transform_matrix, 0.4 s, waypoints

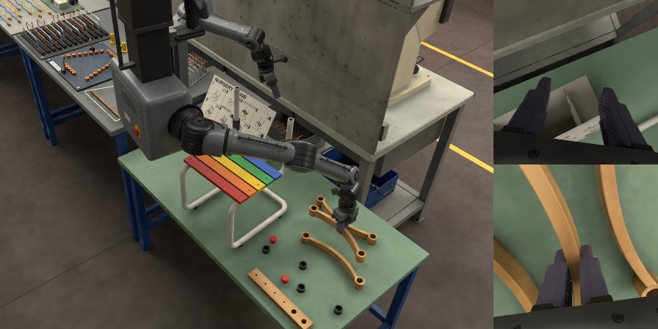R 552 -471 60, 1 1 -100, 100 4 1, 15. L 639 155 324, 33 -16 -93, -41 -91 1, 55. Base. Camera -540 -1407 1593, 42 63 -66, 85 -53 3
right matrix: -0.045 0.999 0.014 0.552 0.999 0.045 0.011 -0.471 0.011 0.015 -1.000 0.060; gripper: 0.015
left matrix: 0.851 -0.407 0.333 0.639 -0.373 -0.913 -0.162 0.155 0.370 0.014 -0.929 0.324; gripper: 0.055
base: 0.000 0.000 0.000

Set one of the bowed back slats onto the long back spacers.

right matrix: -0.051 0.991 0.124 0.583 0.971 0.020 0.237 -0.459 0.232 0.132 -0.964 0.213; gripper: 0.000
left matrix: 0.851 -0.407 0.333 0.640 -0.373 -0.913 -0.162 0.155 0.370 0.014 -0.929 0.324
